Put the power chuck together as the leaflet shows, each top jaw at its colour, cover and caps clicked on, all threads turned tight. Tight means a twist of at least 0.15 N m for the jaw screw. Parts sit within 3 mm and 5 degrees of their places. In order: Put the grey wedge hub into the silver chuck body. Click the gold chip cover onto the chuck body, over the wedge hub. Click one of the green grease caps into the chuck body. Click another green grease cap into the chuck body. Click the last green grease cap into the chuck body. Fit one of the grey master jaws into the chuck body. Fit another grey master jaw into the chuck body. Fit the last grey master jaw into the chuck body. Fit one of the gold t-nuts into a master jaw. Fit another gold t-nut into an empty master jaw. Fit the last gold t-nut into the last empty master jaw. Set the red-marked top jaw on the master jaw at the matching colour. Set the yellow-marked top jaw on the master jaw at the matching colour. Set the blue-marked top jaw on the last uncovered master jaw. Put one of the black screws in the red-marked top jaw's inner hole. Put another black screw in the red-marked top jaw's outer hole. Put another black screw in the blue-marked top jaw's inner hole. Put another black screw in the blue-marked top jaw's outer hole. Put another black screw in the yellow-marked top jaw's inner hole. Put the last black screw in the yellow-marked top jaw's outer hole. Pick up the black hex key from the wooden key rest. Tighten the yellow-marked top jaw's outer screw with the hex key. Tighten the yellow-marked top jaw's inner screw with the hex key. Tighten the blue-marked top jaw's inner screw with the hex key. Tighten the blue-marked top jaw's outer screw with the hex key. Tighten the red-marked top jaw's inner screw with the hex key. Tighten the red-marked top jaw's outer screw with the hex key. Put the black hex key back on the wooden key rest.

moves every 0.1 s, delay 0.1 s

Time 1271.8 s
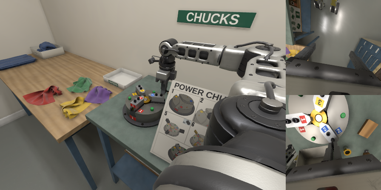C535 R526592383500600500552500585005e578534334 L410516238500600500440500420110e417480169 E447536

R499502499500510500500
R499502499500510500500
R499502499499510499500
R499502499499510499500
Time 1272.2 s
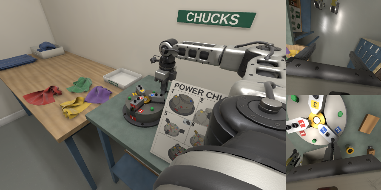C535 R526592383499600500562500579005e578534333 L410516238500600500440500420110e417480169 E447536

R499502499500510499500
R500500500500498500500
hold
hold
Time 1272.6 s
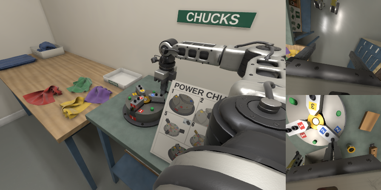C535 R526592383499600500564500577005e578534333 L410516238500600500440500420110e417480169 E447536

hold
hold
R500500500500499500500
R500499500500498500500
R500496500
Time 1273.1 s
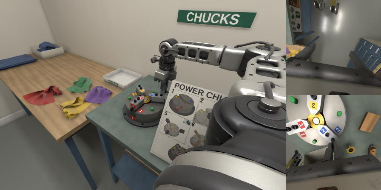C535 R526592383500600500563500578005e578534333 L410516238500600500440500420110e417480169 E447536

R500493500
R500492500
R500492500
R500493500
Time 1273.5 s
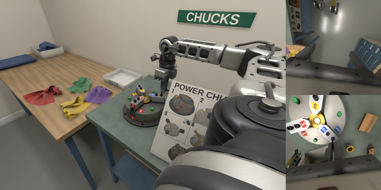C535 R526589383500600500563500578005e578533333 L410516238500600500440500420110e417480169 E447536

R500495500
hold
hold
hold
R490500498500498500500
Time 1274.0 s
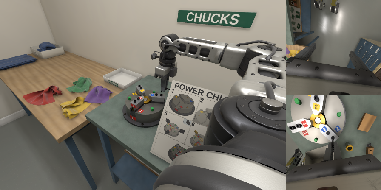C535 R526588383499600500563500578005e578533333 L410516238500600500440500420110e417480169 E447536

R479500495500496500500
R467500491500493500500
R459500488500492500500
R455500487500491500500
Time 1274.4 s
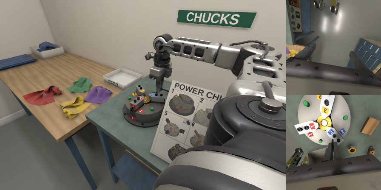C535 R518588381499600500558500581005e575534336 L410516238500600500440500420110e417480169 E447536

R457500488500491500500
R466501491500493500500
R477501494500496500500
R489500497500498500500
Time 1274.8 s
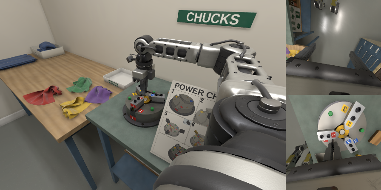C535 R500588376500600500547500588005e564535342 L410516238500600500440500420110e418480169 E447536

hold
hold
hold
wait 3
R501502500499501500500
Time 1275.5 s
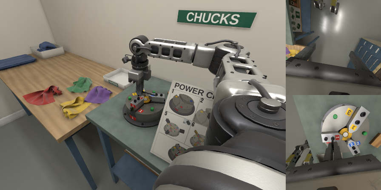C535 R497588375500600500546500589005e562535343 L410516238500600500440500420110e417480169 E447536

R501505500
R500505500499501500500
R500504500
R500504500
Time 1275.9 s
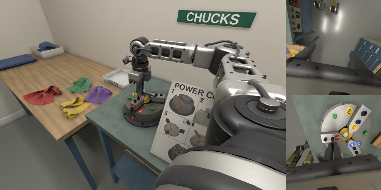C535 R498589375500600499547501588005e562535343 L410516238500600500440500420110e417480169 E447536

R500504500500501500500
R500503499500503500500
R500503499500506500500
R499503499500508500500
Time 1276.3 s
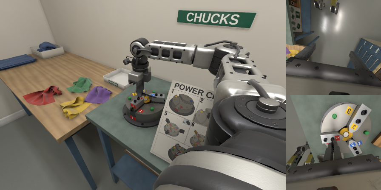C535 R498590375499600499550501587005e562535343 L410516238500600500440500420110e417480169 E447536

R499503499500508500500
R500503499499508500500
R500501500500507500500
R500502500500503500500
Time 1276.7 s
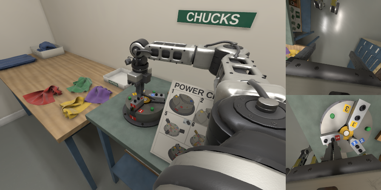C535 R497591374499600499560501580005e562536343 L410516238500600500440500420110e417480169 E447536

R500503500500498500500
R500503500500498500500
R500502500500501499500
hold
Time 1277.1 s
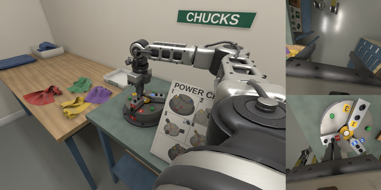C535 R497591375499600500561501580005e562536343 L410516238500600500440500420110e417480169 E447536

hold
hold
R500500500
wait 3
R500500500500500500540
R500500500500500500540
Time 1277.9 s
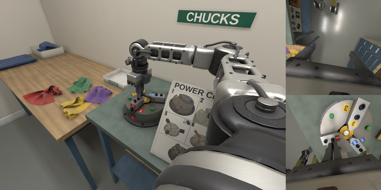C535 R497591374500600499561501579005e562536343 L410516238500600500440500420110e417480169 E447536

R500500500500500500540
R500500500500500500527
hold
hold
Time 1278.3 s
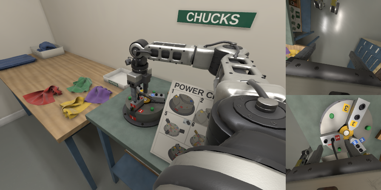C535 R497591374500600499561501579072e562536343 L410516238500600500440500420110e417480169 E447536

hold
R503500492500498500500
R506500483501495500500
R505500477501494500500
R501500474500494500500
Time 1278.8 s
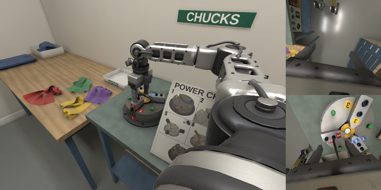C535 R499591371500600500558500581072e565535342 L410516238500600500440500420110e417480169 E447536

R490500471499492500500
R479500472500491500500
R469501483500490500500
R465501497500490499500
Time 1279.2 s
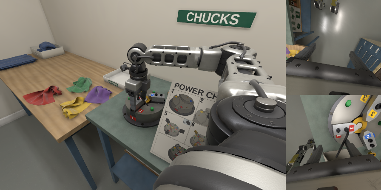C535 R495591359500600500549500587072e565535342 L410515238500600500440500420110e417480169 E447536

R469500514499490499500
R478500527500490500500
R495500534500490501500
R510500535500490501500
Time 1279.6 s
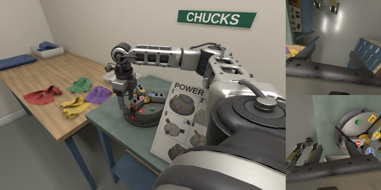C535 R483591364501600500535500594072e552537346 L410516238500600500440500420110e418480169 E447536

R525500529500491500500
R536500519501490500500
R541500502501490500500
R539500487500490500500
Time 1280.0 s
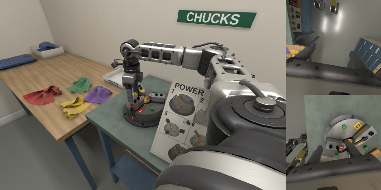C535 R494591376500600500519500598072e561536343 L410516238500600500440500420110e417480169 E447536

R528500473500490500500
R516501464500490500500
R499501463500491500500
R484500468499491500500
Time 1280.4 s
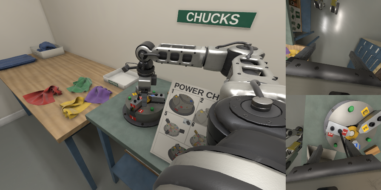C535 R504591366500600501506499600072e570535339 L410516238500600500440500420110e417480169 E447536

R472500480499490499500
R466500494500490499500
R468500511500490500500e470502515
R475500525500490500500
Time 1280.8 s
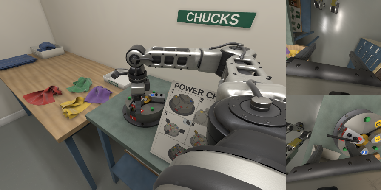C535 R494592357501600500492500600072e564536342 L410516238500600500440500420110e417480169 E447536

R490500535500490500500
R505501538500490500500
R521500533500490501500
R533500524500490501500
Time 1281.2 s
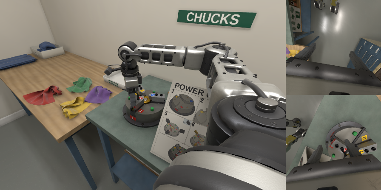C535 R489592370501600500477500597072e556537345 L410516238500600500440500420110e418480169 E447536

R540500509500490500500
R541500493500491500500
R532500478500491500500
R520500468500490500500
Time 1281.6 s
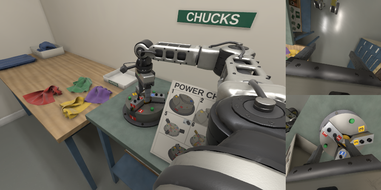C535 R504592375500600500463500593072e567535340 L410516238500600500440500420110e417480169 E447536

R503501465500490500500
R488501467500490499500
R475500478500490499500
R467500492500490500500
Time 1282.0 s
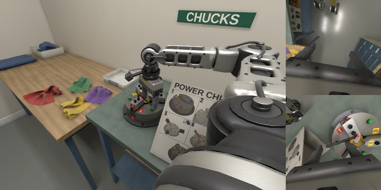C535 R507592361500600500450500586072e574534336 L410516238500600500440500420110e417480169 E447536

R466500509499490500500
R471500523499490500500
R485500534500490500500
R499500539501490500500
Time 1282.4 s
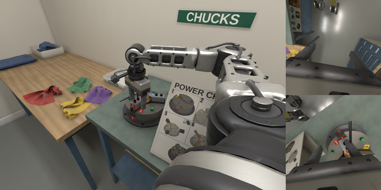C535 R494592363500600499437501578072e562536343 L410516238500600500440500420110e417480169 E447536

R516500536501491501500
R529500529500491501500
R538500515500490500500
R540500500500490500500
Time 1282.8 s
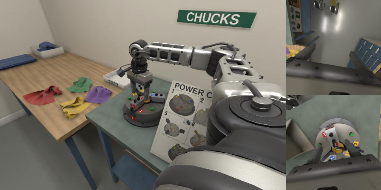C535 R499592378500600500427500568072e562537343 L410516238500600500440500420110e417480169 E447536

R534500483500490500500
R523500472500490500500
R507500466500490500500
R492501467500490499500
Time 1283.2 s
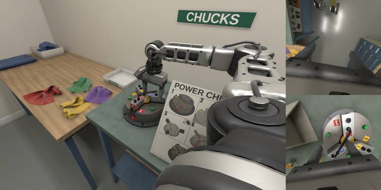C535 R512592373500600500417500556072e574534336 L410516238500600500440500420110e417480169 E447536

R476501476500490499500
R466500488500491500500
R464500505500491500500
R468500520500490500500e468504518
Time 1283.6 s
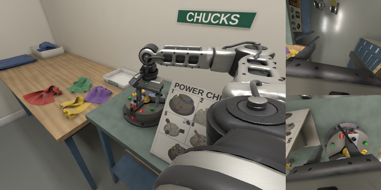C535 R504592363500600500410500544072e572535338 L410516238500600500440500420110e417480169 E447536

R479500533499490500500e472501515
R493500540500490500500
R510500539500490501500
R523500533500490501500
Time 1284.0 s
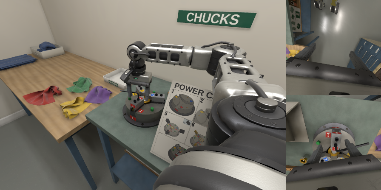C535 R495592375501600500405501530072e560536344 L410516238500600500440500420110e417480169 E447536

R526501521501493500500
R519500509501495500500
R503500499500497500500
R487500491498499500487
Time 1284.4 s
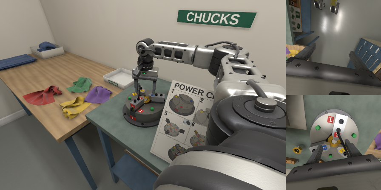C535 R504592384500600500402500519073e563536343 L410516238500600500440500420110e417480169 E447536

R478500487497500500500
R477500487497501500474
R485501491
hold
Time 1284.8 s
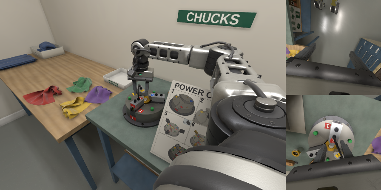C535 R497592380500600496402500518034e559536344 L410516238500600500440500420110e417480169 E447536

hold
R500500500500500500466
hold
hold
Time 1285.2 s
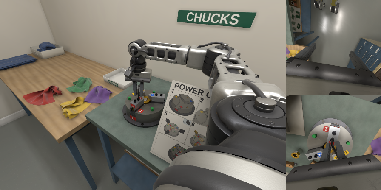C535 R496592379500600496402500518006e558537345 L410516238500600500440500420110e417480169 E447536

hold
hold
hold
R500501500501507500500
R501502500502515500500
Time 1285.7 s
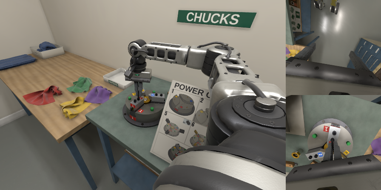C535 R496592379500600496402501518005e557537345 L410516238500600500440500420110e417480169 E447536

R502502499502522500500
R502502499502525499500
R502502499501526499500
R502502498502527499500
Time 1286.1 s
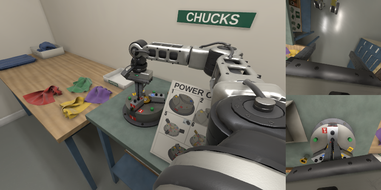C535 R496592379500600498411500545005e559537344 L410516238500600500440500420110e417480169 E447536

R502502498501527500500
R502502498501526500500
R501502499500520500500
R500502499500513499500
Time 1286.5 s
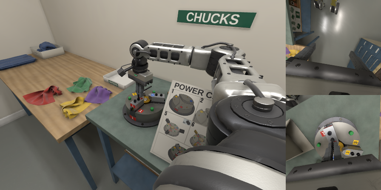C535 R497592378500600500433500574005e561537343 L410516238500600500440500420110e417480169 E447536

R500502499500510499500
R500502499500510500500
R500502499500510500500
R500502499501510500500
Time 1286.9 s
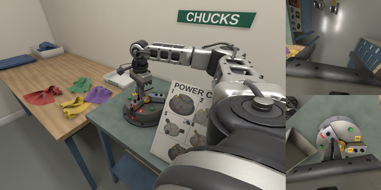C535 R498592378500600500445500584005e561537343 L410516238500600500440500420110e417480169 E447536

R500502499500510500500
R500502499500510499500
R500502499500510499500
R500502499500510500500
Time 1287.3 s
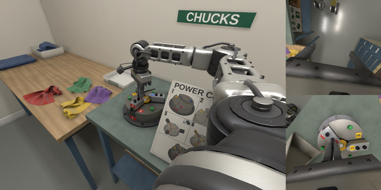C535 R498592377500600500456500590005e561537343 L410515238500600500440500420110e417480169 E447536

R500502499500511500500
R500502499500511499500
R500500500500500500500
hold
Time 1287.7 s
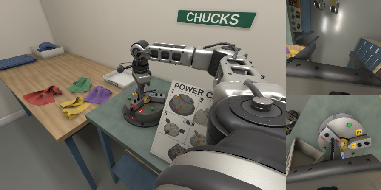C535 R498592377500600500468500595005e561537343 L410516238500600500440500420110e417480169 E447536

R500500500500498500500
hold
hold
R500500500500499500500
R500499500500498500500
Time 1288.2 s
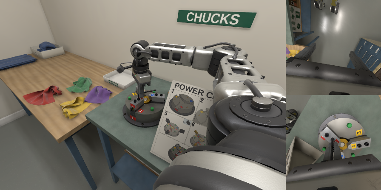C535 R498592377500600500465500594005e562537343 L410515238500600500440500420110e417480169 E447536

R500496500
R500493500
R500491500
R500491500
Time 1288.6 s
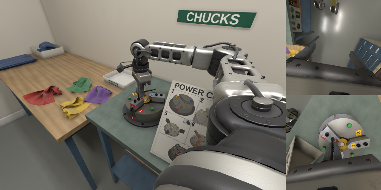C535 R498591377500600500463500593005e562536343 L410516238500600500440500420110e417480169 E447536

R500493500
R500495500
hold
hold
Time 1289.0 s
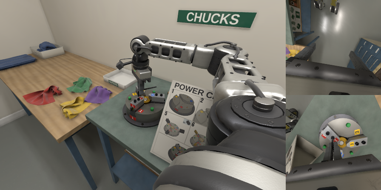C535 R498588377500600500463500593005e562536343 L410516238500600500440500420110e417480169 E447536

hold
R498500497500505500500
R495500493500511500500
R493500490500516500500
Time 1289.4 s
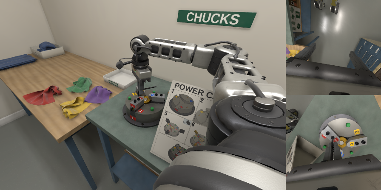C535 R498588376500600500466500594005e561536343 L410516238500600500440500420110e417480169 E447536

R492500488500518500500
R493500490500516500500
R496500493500511500500
R498500496500506500500
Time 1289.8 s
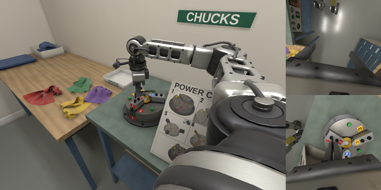C535 R495588372500600500491500600005e561536343 L410516238500600500440500420110e417480169 E447536

hold
hold
hold
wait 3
R500503500
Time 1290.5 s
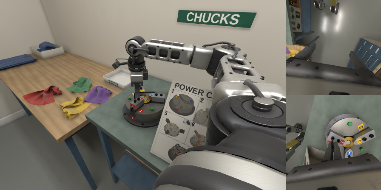C535 R494588371500600500494500600005e561536343 L410516238500600500440500420110e417480169 E447536

R501505501
R501505501
R500504500
R500504500
